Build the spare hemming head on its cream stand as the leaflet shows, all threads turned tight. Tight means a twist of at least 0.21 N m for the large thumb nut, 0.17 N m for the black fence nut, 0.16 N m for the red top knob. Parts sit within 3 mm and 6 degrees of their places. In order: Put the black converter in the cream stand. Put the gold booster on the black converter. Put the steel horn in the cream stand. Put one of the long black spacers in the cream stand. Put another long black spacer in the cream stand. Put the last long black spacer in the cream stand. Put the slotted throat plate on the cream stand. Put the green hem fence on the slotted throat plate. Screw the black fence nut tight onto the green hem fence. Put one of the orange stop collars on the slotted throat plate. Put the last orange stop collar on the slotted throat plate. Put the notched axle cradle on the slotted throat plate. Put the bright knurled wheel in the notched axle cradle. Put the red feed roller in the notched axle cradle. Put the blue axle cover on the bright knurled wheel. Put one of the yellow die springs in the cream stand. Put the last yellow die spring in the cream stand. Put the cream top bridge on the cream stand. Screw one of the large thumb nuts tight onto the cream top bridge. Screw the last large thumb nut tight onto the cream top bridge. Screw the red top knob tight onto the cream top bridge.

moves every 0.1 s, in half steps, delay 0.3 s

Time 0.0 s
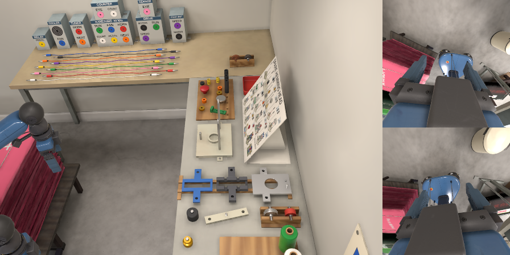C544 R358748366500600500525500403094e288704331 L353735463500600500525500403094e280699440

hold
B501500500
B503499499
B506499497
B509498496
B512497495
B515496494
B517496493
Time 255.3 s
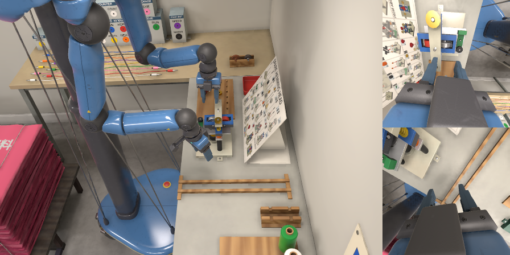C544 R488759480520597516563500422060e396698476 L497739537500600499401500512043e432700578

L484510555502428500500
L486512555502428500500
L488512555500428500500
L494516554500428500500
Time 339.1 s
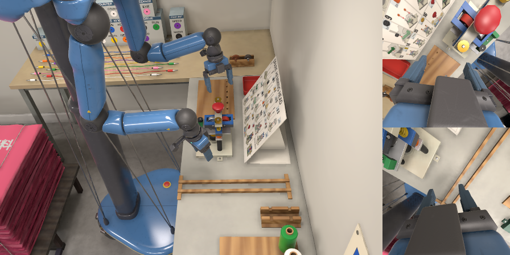C544 R488759480520597516563500422060e396698476 L510740561511598483411502454094e426701582

L502500504
hold
hold
hold
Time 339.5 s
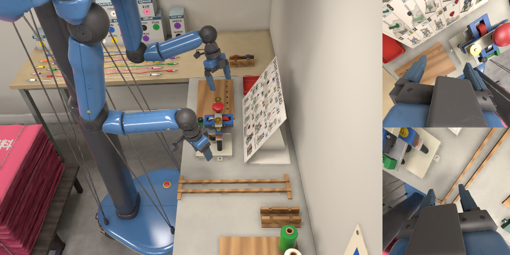C544 R488759480520597516563500422060e396698476 L510741566518597481430500429094e422701582

hold
hold
hold
hold
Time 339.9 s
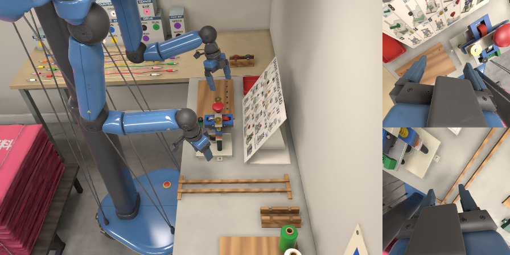C544 R488759480520597516563500422060e396698476 L511741566519597482430500429094e422701582

hold
hold
hold
hold
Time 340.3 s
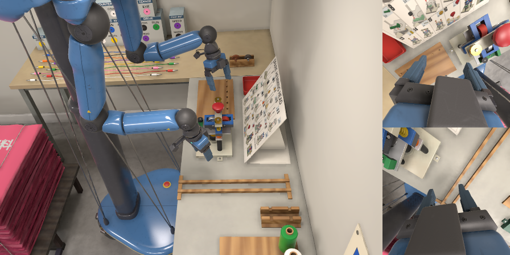C544 R488759480520597516563500422060e396698476 L511741566519597482429500429094e422701582

done
